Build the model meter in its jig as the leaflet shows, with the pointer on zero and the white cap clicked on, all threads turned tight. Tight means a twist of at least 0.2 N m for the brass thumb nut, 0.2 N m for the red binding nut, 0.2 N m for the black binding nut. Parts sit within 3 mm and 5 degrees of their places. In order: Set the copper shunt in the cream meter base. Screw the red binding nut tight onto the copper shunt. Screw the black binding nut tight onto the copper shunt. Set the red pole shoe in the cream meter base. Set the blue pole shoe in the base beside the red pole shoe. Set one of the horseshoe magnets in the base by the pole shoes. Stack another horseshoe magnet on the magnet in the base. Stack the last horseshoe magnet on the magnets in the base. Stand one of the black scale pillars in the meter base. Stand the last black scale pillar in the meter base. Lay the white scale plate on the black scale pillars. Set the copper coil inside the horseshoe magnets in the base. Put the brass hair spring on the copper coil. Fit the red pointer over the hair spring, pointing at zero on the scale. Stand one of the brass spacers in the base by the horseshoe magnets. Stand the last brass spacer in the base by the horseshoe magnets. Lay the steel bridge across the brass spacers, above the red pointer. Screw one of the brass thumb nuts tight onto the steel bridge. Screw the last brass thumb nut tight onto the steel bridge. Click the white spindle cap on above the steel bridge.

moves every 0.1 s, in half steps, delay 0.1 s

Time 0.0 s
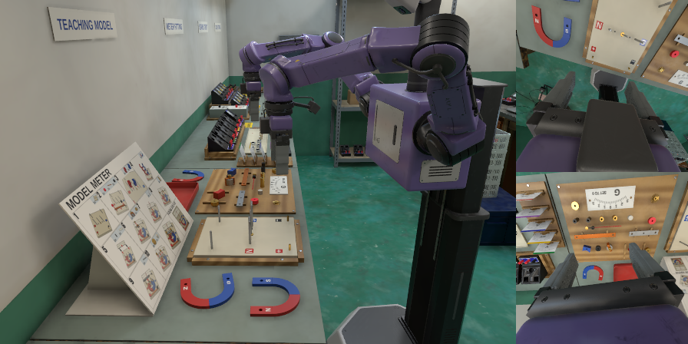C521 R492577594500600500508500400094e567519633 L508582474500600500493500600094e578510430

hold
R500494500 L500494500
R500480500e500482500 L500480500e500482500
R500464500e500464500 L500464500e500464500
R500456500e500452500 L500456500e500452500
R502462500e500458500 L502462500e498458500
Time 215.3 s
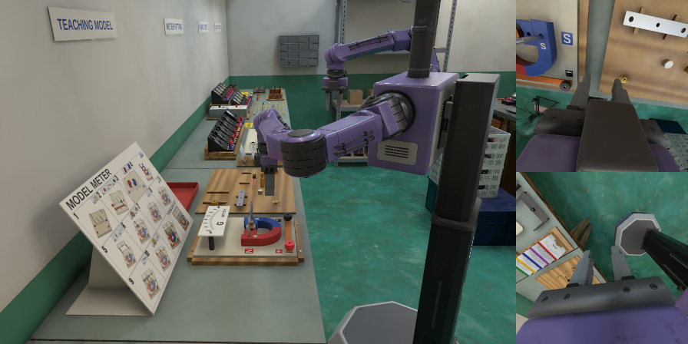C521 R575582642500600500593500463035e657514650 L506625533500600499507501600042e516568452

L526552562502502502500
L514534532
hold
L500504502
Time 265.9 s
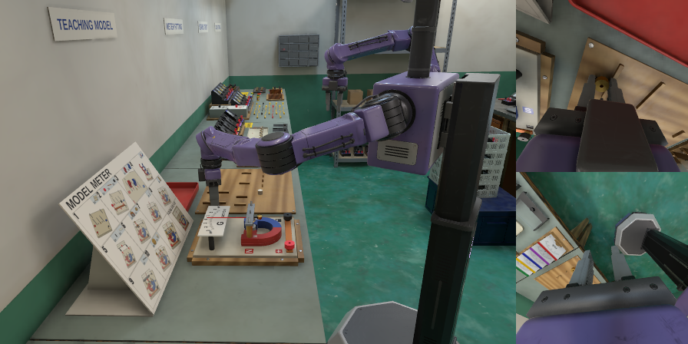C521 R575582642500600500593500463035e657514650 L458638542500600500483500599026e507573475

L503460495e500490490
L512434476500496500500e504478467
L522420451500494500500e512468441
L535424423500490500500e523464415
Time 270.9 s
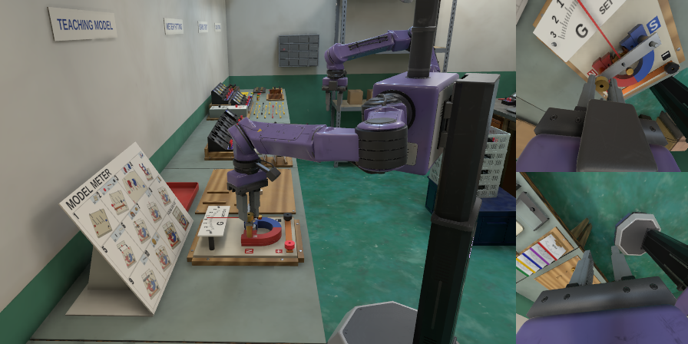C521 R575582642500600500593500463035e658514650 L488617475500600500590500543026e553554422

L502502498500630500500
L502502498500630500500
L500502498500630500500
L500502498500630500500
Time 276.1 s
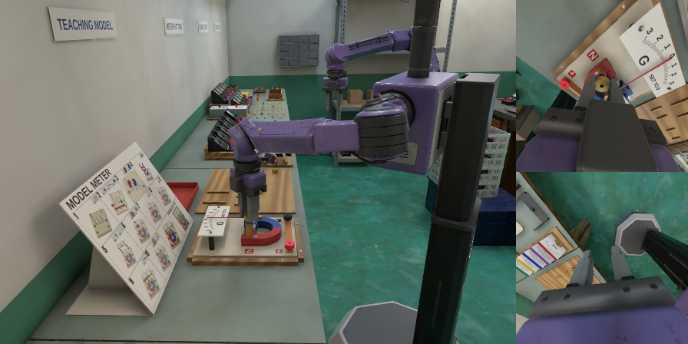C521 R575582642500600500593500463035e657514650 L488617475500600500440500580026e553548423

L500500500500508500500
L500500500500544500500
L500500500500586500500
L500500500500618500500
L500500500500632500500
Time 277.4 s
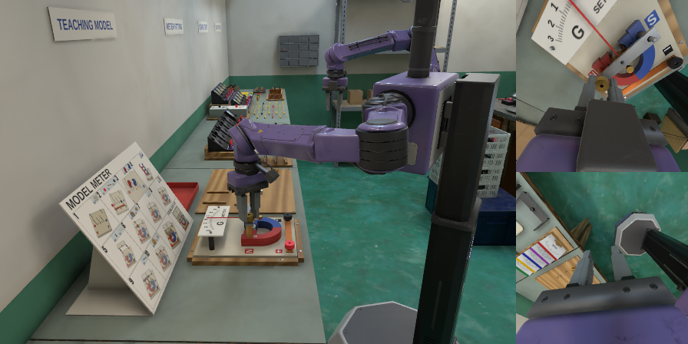C521 R575582642500600500593500463035e657514650 L488617475500600500594500535026e553554422

L502500500500634500500
L502500500500634500500
L502500500500634500500
L502500500500636500500
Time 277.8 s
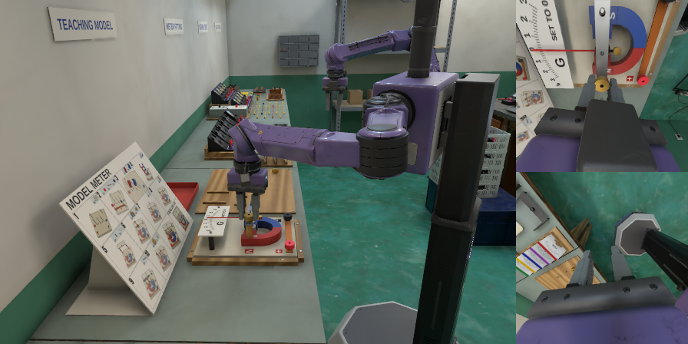C521 R575582642500600500593500463035e657514650 L488617475500600500591500459026e554557422

L502500500500636500500
L502500500500636500500
L502500500500634500500
L502500500500634500500
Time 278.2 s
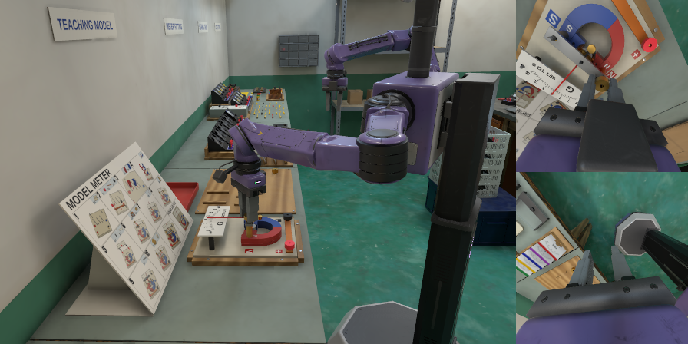C521 R575582642500600500593500463035e657514650 L488618475500600500535500406026e554559422

L502500500500634500500
L502500500500634500500
L502500500500634500500
L502500500500628500500
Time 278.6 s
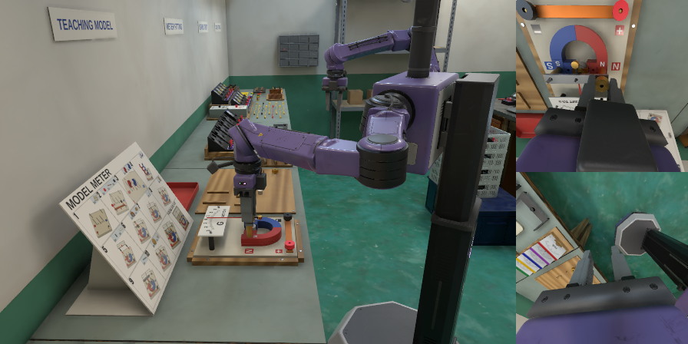C521 R575582642500600500593500463035e657514650 L488618475500600500459500409026e554562422

L502500500500592500500
hold
L502500500500516500500
hold
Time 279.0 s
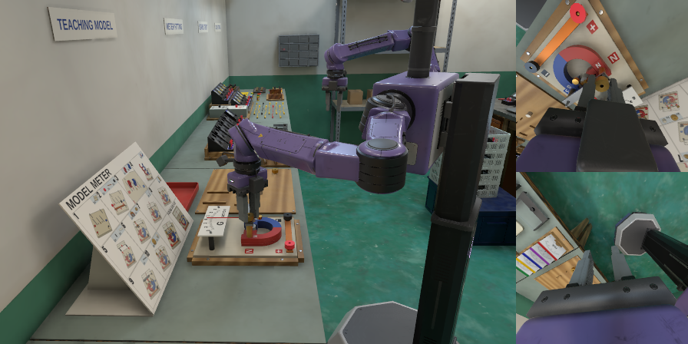C521 R575582642500600500593500463035e657514650 L488618475500600500420500440026e554564422

hold
hold
L502500500500498500510
L502500500500498500508
hold
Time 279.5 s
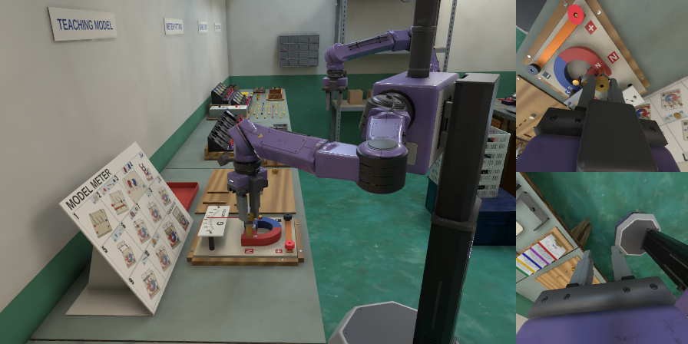C521 R575582642500600500593500463035e657514650 L488618475500600500420500440036e554564422

hold
L500498500500478500500
L500498500500438500500
L500500500500400500500
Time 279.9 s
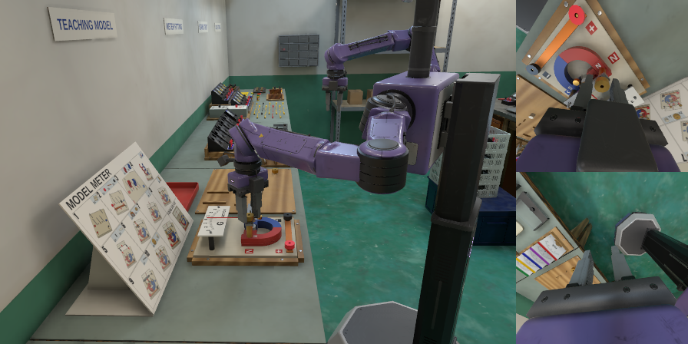C521 R575582642500600500593500463035e657514650 L489617475500600500424500435034e554563422

L500500500500378500500
L500500500500370500500
L498500500500370500500
L500500500500370500500
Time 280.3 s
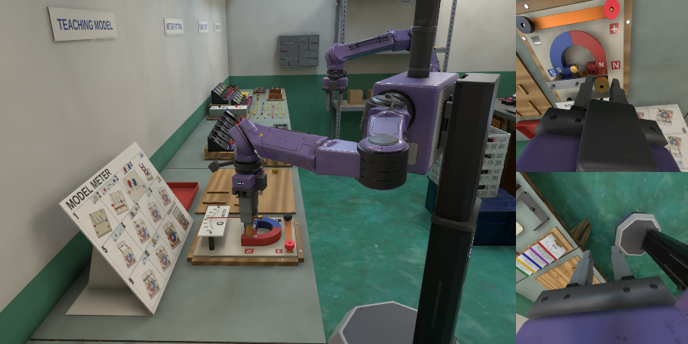C521 R575582642500600500593500463035e657514650 L489618475500600500483500402034e554561422

L500500500500370500500
L500500500500370500500
L500498500500368500500
L500500500500370500500
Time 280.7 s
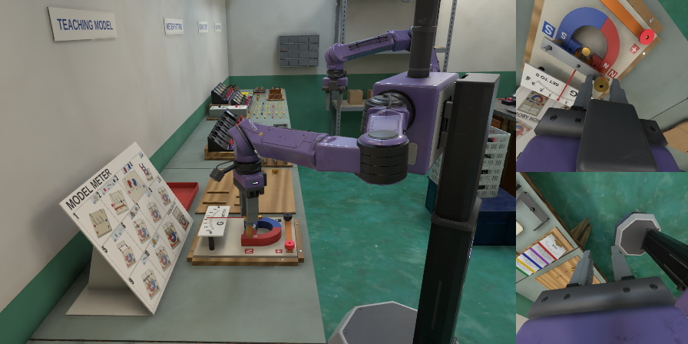C521 R575582642500600500593500463035e657514650 L489618475500600500555500417034e554558422

L500498500500370500500
L500500500500370500500
L500500500500370500500
L500500500500370498500
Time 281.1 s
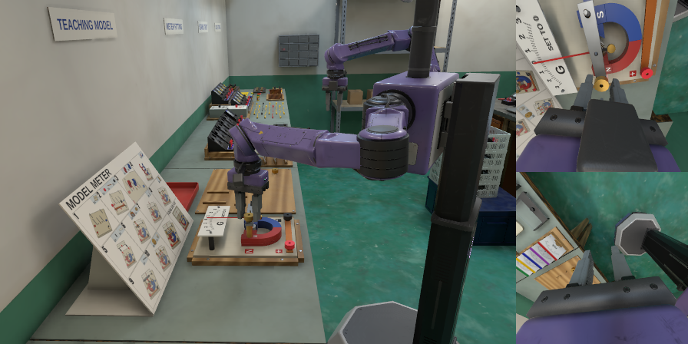C521 R575582642500600500593500463035e657514650 L488617475500600500598500478034e554556422

L500500502500370500500
L500500502500368500500
L500500500500368500500
L500500500500370500500
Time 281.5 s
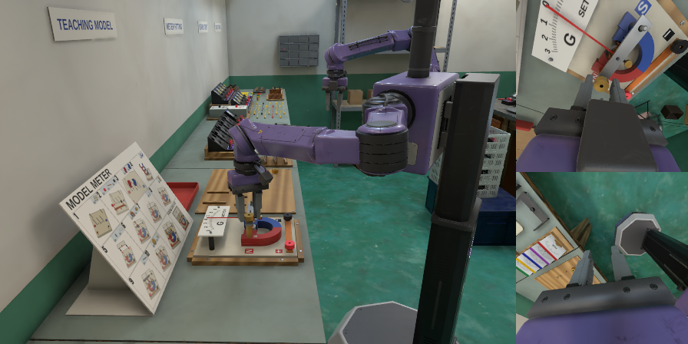C521 R575582642500600500593500463035e657514650 L488618475500600500586500551034e553553422

L500500500500370500500
L500500500500370500500e498476502
L500498500500370500500
L502500500502392500500
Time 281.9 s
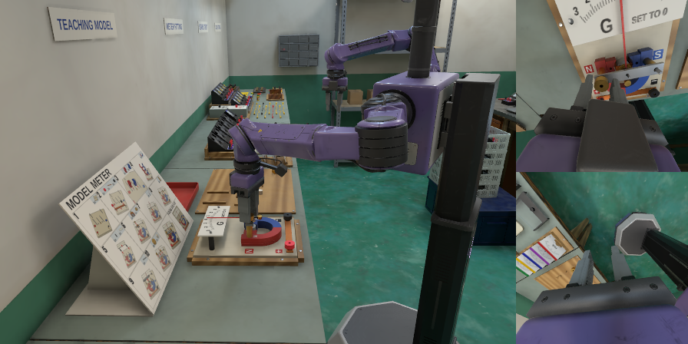C521 R575582642500600500593500463035e658514650 L488618475500600500527500596034e553550423

L500498500500432500500
L500500500
hold
L500500500500500500466
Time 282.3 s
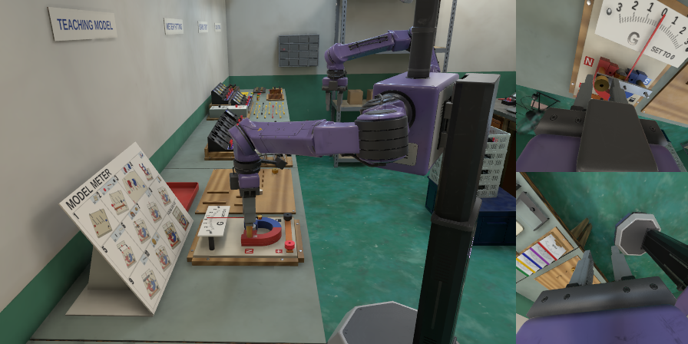C521 R575582642500600500593500463035e658514650 L488617475500600500488500599034e553549423

hold
hold
hold
L500500500500524500500
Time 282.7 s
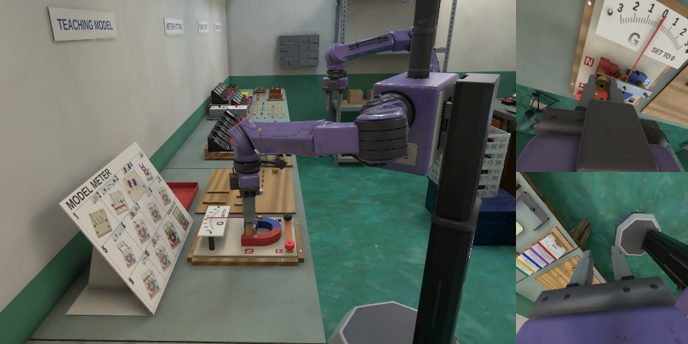C521 R575582642500600500593500463035e658514650 L488617475500600500488500599025e553549423

L500500500500564500500
L500500500502602500500
L500500500502622500500
L500500500500628500500
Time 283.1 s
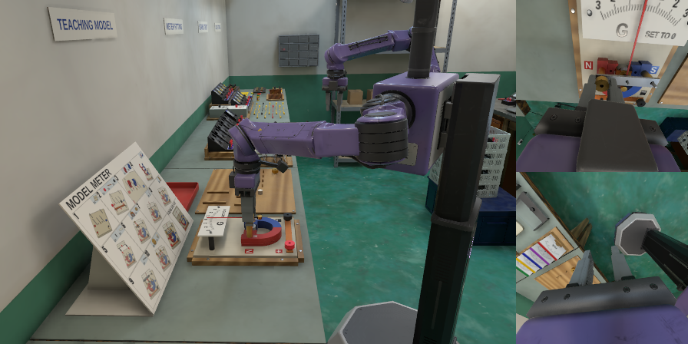C521 R575582642500600500593500463035e658514650 L488617475500600500534500594025e553551422

L500500500500630500500
L500500500500630500500
L500500500500630500500
L500500500500630500500
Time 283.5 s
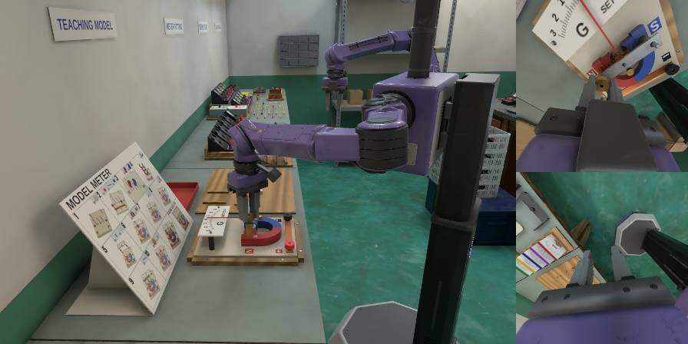C521 R575582642500600500593500463035e658514650 L488618475500600500589500545025e553553422

L500500500500630500500
L502500500500630500500
L502500500500630500500
L502500500500630500500
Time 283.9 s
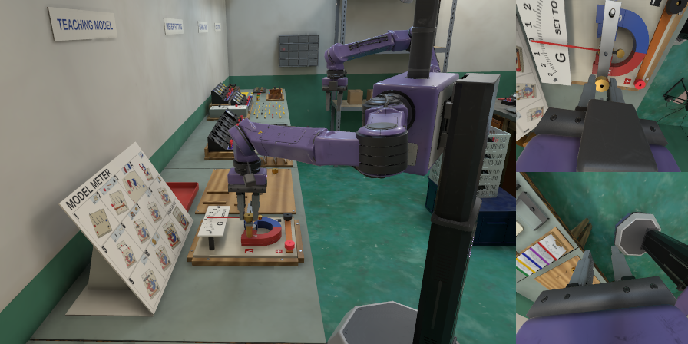C521 R575582642500600500593500463035e658514650 L488618475500600500596500471025e554556422

L502500500500632500500
L502500500500632500500
L502500500500632500500
L502500500500630500500
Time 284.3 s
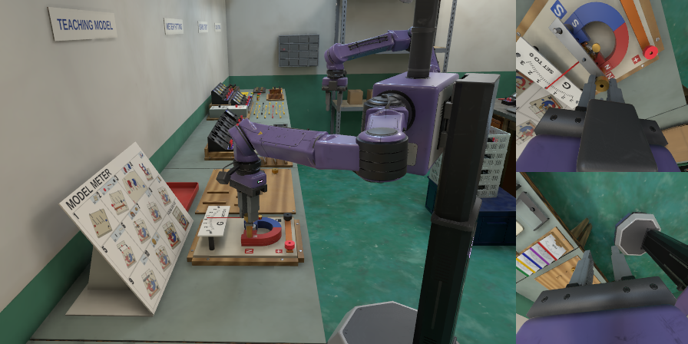C521 R575582642500600500593500463035e658514650 L488618475500600500549500413025e554558422

L502500500500630500500
L502500500500630500500
L500500500500630500500
L500500500500630500500
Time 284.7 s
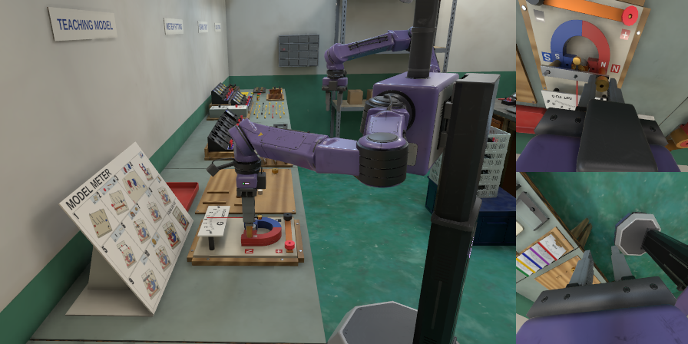C521 R575582642500600500593500463035e658514650 L488618475500600500475500403024e554561422

L500500500500630500500
L500500500500608500500
L502500500500568500500
hold
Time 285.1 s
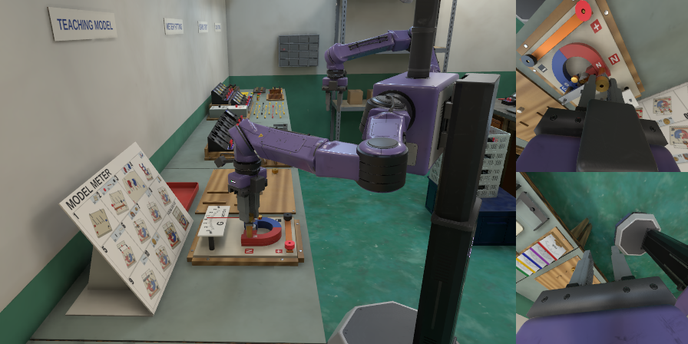C521 R575582642500600500593500463035e658514650 L488618475500600500422500437024e554563422

hold
hold
hold
L500500500500500500510
hold
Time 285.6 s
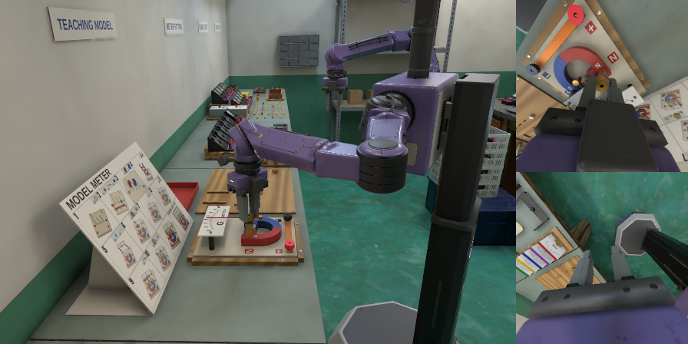C521 R575582642500600500593500463035e658514650 L488618475500600500420500440024e554563422

hold
hold
L500500500500476500500
L500500500500436500500
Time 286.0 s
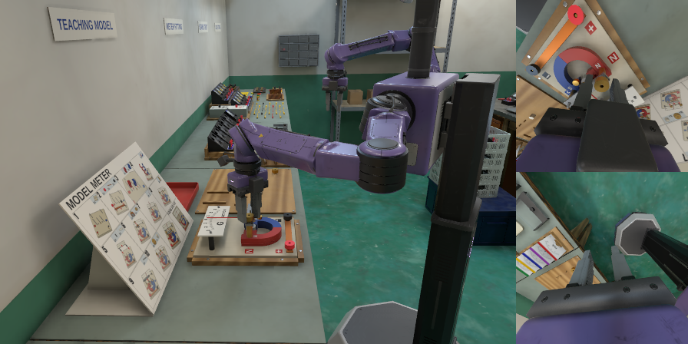C521 R575582642500600500593500463035e658514650 L488618475500600500420500440034e554563422

L502500500500398500500
L502500500500378500500
L500498502500372500500
L500500500500370500500
